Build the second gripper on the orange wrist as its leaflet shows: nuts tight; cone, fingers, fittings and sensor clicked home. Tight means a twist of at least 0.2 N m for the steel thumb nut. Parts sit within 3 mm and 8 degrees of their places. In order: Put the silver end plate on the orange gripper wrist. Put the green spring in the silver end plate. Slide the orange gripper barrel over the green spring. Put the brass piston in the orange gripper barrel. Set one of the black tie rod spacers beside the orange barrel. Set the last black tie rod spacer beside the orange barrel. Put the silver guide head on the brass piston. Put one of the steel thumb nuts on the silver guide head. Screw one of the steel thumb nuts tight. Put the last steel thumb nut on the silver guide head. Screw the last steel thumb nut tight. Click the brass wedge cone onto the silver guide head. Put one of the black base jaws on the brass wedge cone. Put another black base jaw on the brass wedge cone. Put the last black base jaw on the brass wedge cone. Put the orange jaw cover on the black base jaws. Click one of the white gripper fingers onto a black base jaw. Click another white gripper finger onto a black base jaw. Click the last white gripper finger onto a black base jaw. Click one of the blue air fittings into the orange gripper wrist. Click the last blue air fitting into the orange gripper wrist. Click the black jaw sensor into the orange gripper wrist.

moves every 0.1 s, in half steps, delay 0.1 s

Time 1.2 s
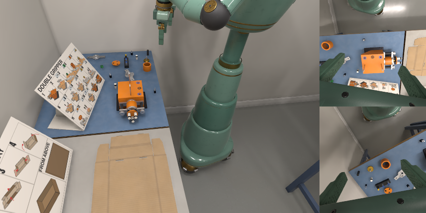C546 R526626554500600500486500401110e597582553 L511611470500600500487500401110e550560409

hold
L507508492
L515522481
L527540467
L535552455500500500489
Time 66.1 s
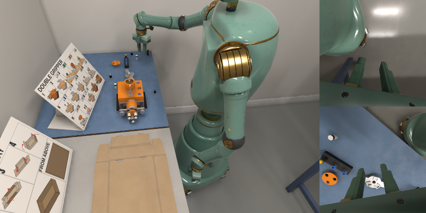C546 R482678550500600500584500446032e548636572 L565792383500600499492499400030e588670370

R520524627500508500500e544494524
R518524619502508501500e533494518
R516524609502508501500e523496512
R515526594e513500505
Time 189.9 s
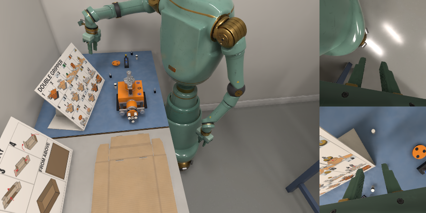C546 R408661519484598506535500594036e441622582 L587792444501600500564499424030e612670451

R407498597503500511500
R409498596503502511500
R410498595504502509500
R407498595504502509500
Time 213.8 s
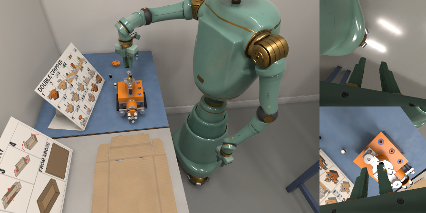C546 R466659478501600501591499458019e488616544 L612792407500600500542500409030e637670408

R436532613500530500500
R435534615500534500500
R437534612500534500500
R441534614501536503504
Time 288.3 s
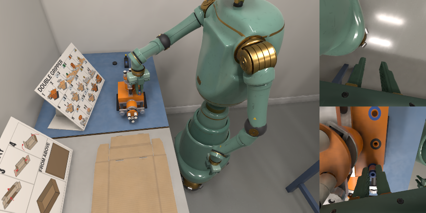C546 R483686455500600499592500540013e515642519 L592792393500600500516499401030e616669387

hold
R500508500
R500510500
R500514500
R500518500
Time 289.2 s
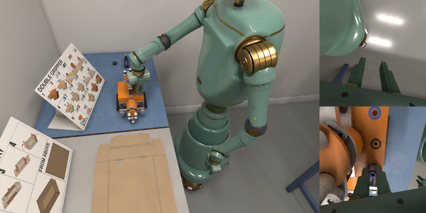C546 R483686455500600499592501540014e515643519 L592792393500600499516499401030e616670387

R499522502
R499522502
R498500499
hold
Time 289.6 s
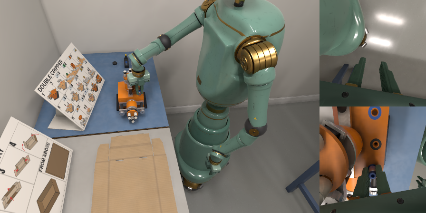C546 R483687455500600499592500540014e515643519 L592792393500600499516499401030e616670387

hold
hold
hold
hold
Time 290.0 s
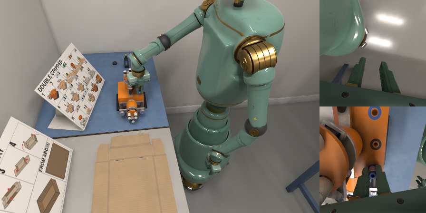C546 R483687455501600500592500540013e515643519 L592792393500600499516499401030e617670387

R499496502
hold
R500494500
hold
hold
R502498501
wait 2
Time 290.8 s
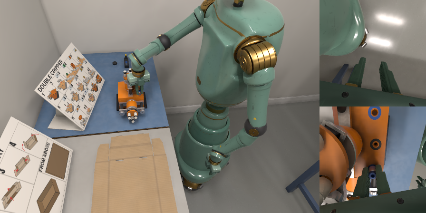C546 R483687455500600499592500540013e515643519 L592792393500600500516499401030e616669387

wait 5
R502498501500500500510
R502498501500500500508
hold
R500500500
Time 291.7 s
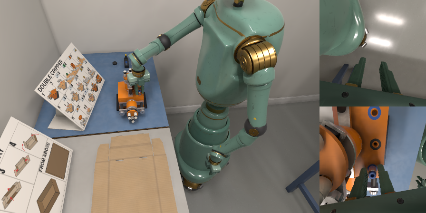C546 R483687455500600499592500540021e515643519 L592792393500600500516499401030e616669387

R500496500
R500474500
R502448505
R509430514500504500500
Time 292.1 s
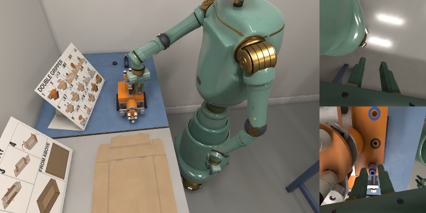C546 R483683455500600499592500540021e514642520 L592792393500600500516499401030e616670387

R518426530498506499500
R536450565496510498500
R552480597495512497503e508496611
R554504615496516495500e533512625
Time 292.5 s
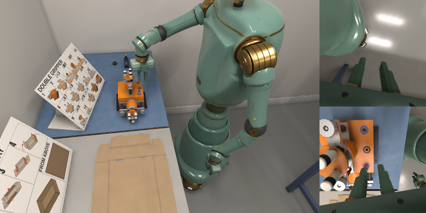C546 R489671465500600497594501535021e510635530 L592792393500600500516500401030e616669387

R541518622496518495503e551518625
R513526623494518494500e563518618
R485530621493518496503e567512602
R459530619495520497500e562506583
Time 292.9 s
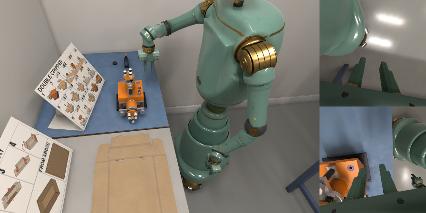C546 R494675491501600492597501522030e520638557 L592792393500600500516499401030e616670387

R441528614495520497500e551502562
R428528609494520499500e540502544
R423526604493520501500e528500529
R422526603493520501500e518500517
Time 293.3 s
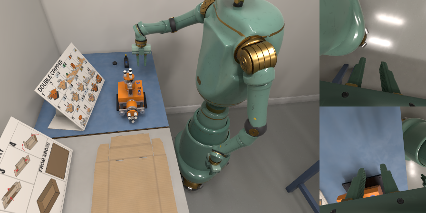C546 R481681515501599487600500508030e531639571 L592792393500600499516499401030e616670387

R423526601495520502500
R428526595495516502500
R433522586495514502500
R441520575496512503500
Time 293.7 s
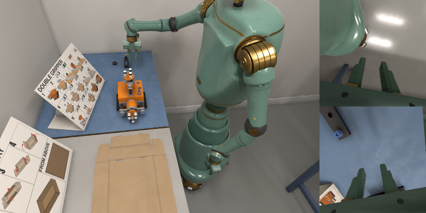C546 R465687536500598481600499495030e533639573 L592792393500600500516499401030e616669387

R449520565499510502500
R458522552499508502500
R467522539
R479522527
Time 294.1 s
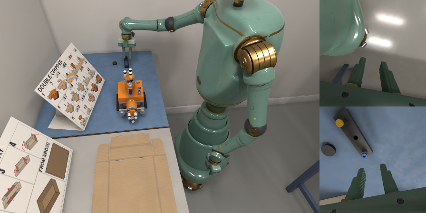C546 R455692550498598479599499488030e528637569 L592792393500600500516499401030e616669387

R485518515501502503500
R493512505
hold
hold
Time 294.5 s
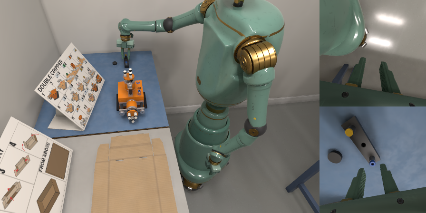C546 R452695553497598479599500487030e526637567 L592792393500600500516499401030e616669387

hold
R500520500501500498500
R503542499
R501542498
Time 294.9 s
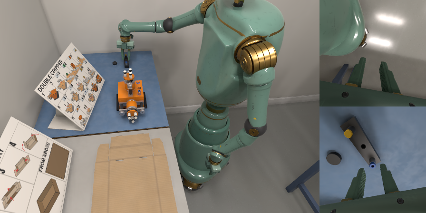C546 R452698553498598480599500487030e526638566 L592792393500600499516499401030e616669387

R500530500
R500518500
hold
R500502500
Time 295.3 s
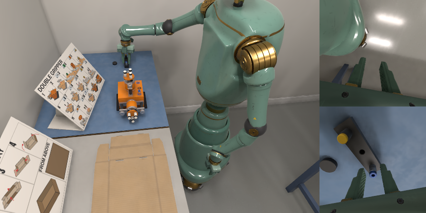C546 R452704553498598480599500487030e525639563 L592792393500600500516499401030e616669387

R500500500500500500470
hold
hold
hold
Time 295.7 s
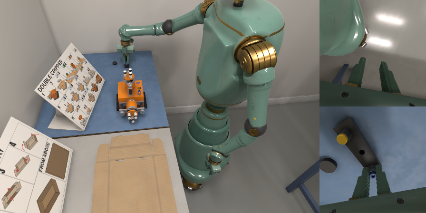C546 R452704553498598480599500487013e525639563 L592792393500600500516499401030e616669387

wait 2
R502478501
R503456495
R513452468
R524460438
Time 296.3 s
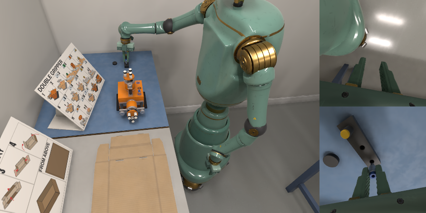C546 R453698552497598480599500487013e526639565 L592792393500600499516499401030e616669387

R535466410
R543468391498498499500
R545468383
R547468380e495514479
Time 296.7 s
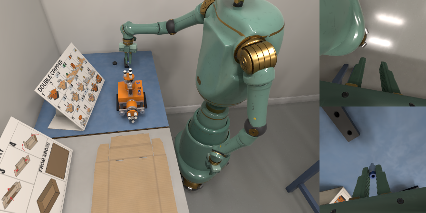C546 R460691531497598480599501487013e529641567 L592792393500600499516499401030e616669387

R544468381499498497500e487514470
R545470379e481510464
R543470387e477504463
R539472398e476502460
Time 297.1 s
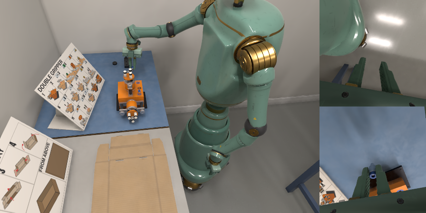C546 R470684506498598480599500488013e527643562 L592792393500600499516499401030e617670387

R533476409498498499500e476502460
R529482420e478502461
R524488434e483504464
R521494445
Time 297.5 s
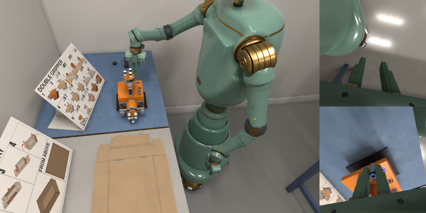C546 R477680487498598480599500489013e522644554 L592792393500600500516499401030e616670387

R515502460
R511510476
R506508489
hold
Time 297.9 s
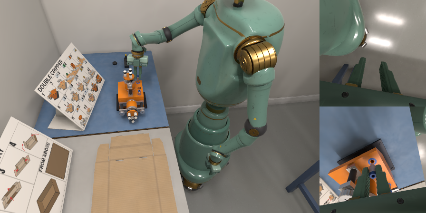C546 R480681480498598479599499489013e521645548 L592792393500600500516499401030e617670387

hold
R500502500
R498504499
R498506499502500501500
R500508500
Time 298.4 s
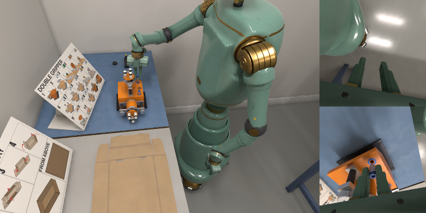C546 R479681480498598479599499489013e521645548 L592792393500600500516499401030e617670387

R502510501
R502512501
R500512500
R500510500
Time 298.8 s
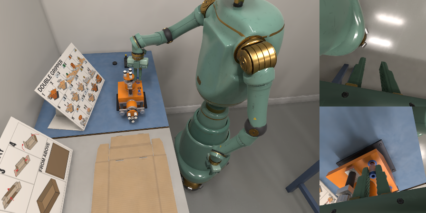C546 R479683480498598480599500489013e522646548 L592792393500600500516499401030e617670387

R500510500
R500510500
R500508500
hold
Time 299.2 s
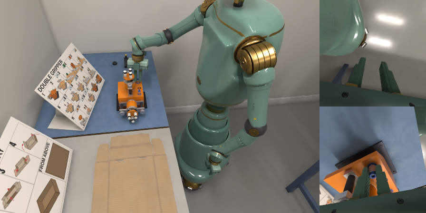C546 R479686480498598480599500489013e523647547 L592792393500600500516499401030e617670387

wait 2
R500508500
R500510500
R500514500
R500518500
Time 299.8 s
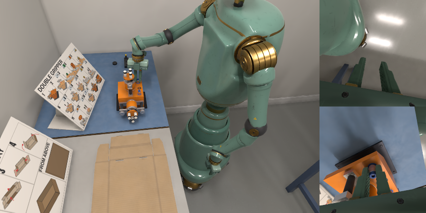C546 R479686480498598480599500489013e523648547 L592792393500600500516499401030e616670387

R500520500
hold
R500522500
R500524500
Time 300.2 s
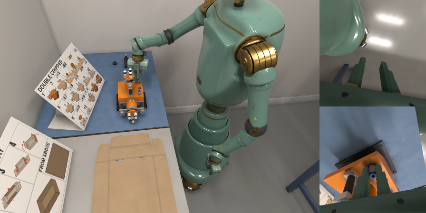C546 R479686480497598479599500489013e523648547 L592792393500600500516500401030e616670387

R497500501500500500500
R500500500501500498500
hold
hold
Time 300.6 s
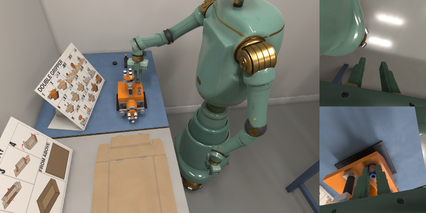C546 R479686480498598479599500489013e523648547 L592792393500600500516499401030e617670387

hold
hold
R500496500
R500494500
hold
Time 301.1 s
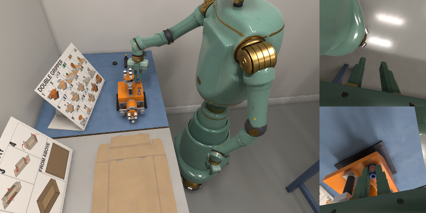C546 R479686480498598480599500489013e523648547 L592792393500600500516499401030e617670387

hold
R502498501
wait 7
R502498501500500500510
R502498501500500500508
hold
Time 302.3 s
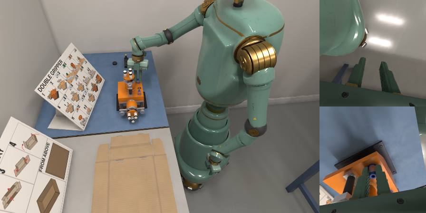C546 R479686480498598479599500489013e523648548 L592792393500600500516499401030e617670387

R500500500
hold
R500486500
R500464500
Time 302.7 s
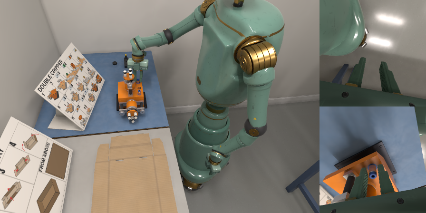C546 R479686480498598480599500489021e523647548 L592792393500600500516499401030e617670387

R499458518502502501500
R499470545501506498500
R496488575501512498500
R495504602500518500503e538494573
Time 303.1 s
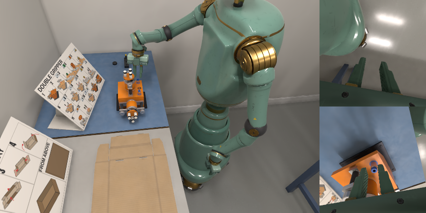C546 R479679484498598480599500487021e521643552 L592792393500600500516500401030e617670387

R494514617500524500500e551496578
R492516621500528500503e554490577
R485516621500532500500e551484571
R479514623500534500500e546480561
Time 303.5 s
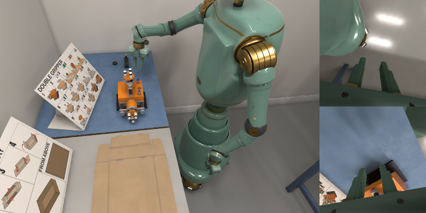C546 R478681508494598481595500470028e531641568 L592792393500600500516499401030e616670387

R469514620500534500500e538480548
R461514618500536500500e528482536
R454516614500536500500e515486522
R448514608502534501503e504490509
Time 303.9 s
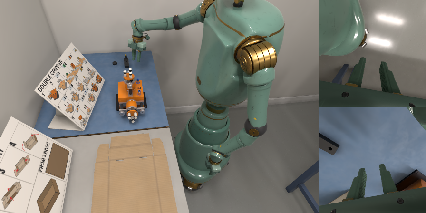C546 R471685534490598482584499446028e539637579 L592792393500600500516499401030e617670387

R446514600502530501500
R446512591502526501500
R451512578500522500500
R456512569502518501500
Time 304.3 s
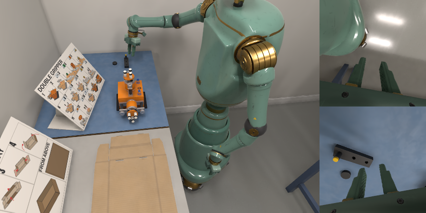C546 R460688556486598485570499429029e538635580 L592792393500600500516499401030e616670387

R462514557501514503500
R469514545501510503500
R478516532502506501500
R485518519
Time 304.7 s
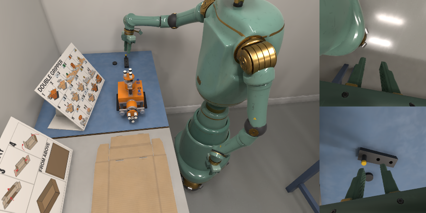C546 R452691570484598487562499421031e533635576 L592792393500600500516499401030e616670387

R493514510
hold
hold
R501500498
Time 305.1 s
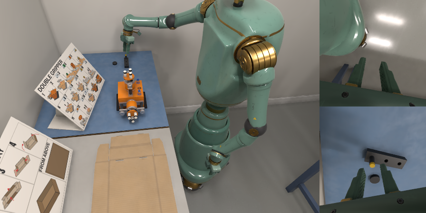C546 R450694573484598487561500421031e530635574 L592792393500600500516499401030e616670387

hold
hold
R498520499
R496538498
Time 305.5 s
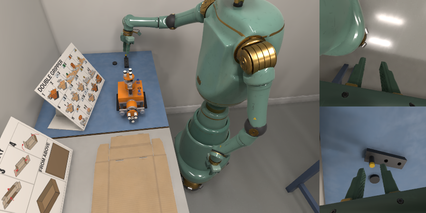C546 R450694573484598488561500421031e530635574 L592792393500600500516499401030e616670387

R496538498499500502500
R498528499
R502516501500500500500
R502506501
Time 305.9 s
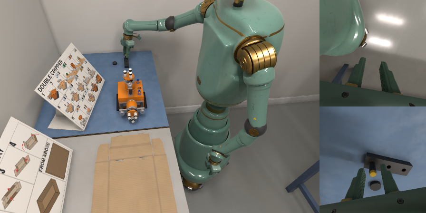C546 R449702573484598487561500421031e529637571 L592792393500600500516499401030e616670387

R500502500
hold
hold
R500498500500500500469
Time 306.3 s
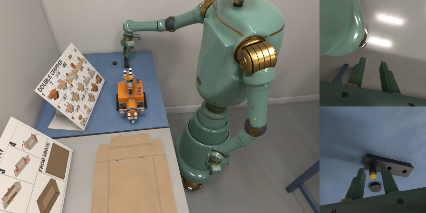C546 R449702573484598487561500421031e529637570 L592792393500600500516499401030e616670387

hold
hold
hold
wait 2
R501478498
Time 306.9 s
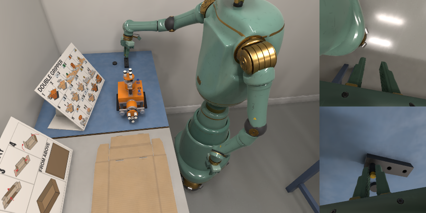C546 R449702573484598487561500421012e529637570 L592792393500600500516499401030e616670387

R504456493
R518452471
R534458446
R548464419
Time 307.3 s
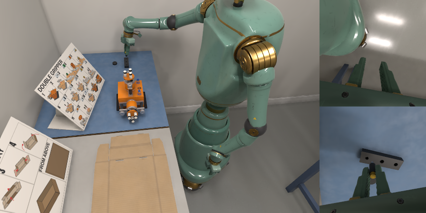C546 R451694568483598488561500421012e532636574 L592792393500600499516499401030e616670387

R559466400
R562466393
R563466391
R561466387
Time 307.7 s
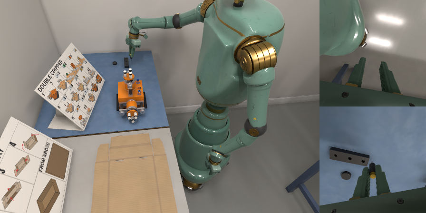C546 R464687547483598488561501421012e540636580 L592792393500600499516499401030e616670387

R556466385e489508487
R548464382498498499500e474514472
R541464379e460514460
R534464375e448512445
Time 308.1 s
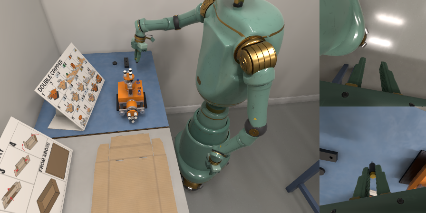C546 R475679522483598487561500421012e538638578 L592792393500600499516499401030e617670387

R525464375e440508431
R518464374e434502421
R513466375e433498414
R511470383500498500500e440494413
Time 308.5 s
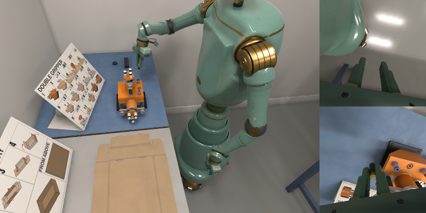C546 R480672495484598487562500421012e526639564 L592792393500600500516500401030e616670387

R508476393e453492415
R507496406e471502423
R507516424e488514434
R507534449
